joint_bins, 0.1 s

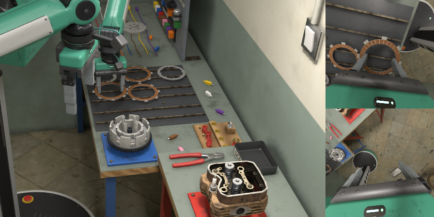R joints 156 82 -132 123 -70 105 -139, 394 -423 503, 0 0 -100, 0 -100 0, 110. L joints 54 65 -112 136 -143 67 19, 260 271 70, 1 0 -100, -91 -42 0, 73. Torso joints 770. Base. Camera 728 -1354 1138, -14 82 -56, 98 20 5

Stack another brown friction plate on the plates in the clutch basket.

128 128 128 128 128 128 128 255 135 116 131 128 138 137 134 176 127 128 128 128
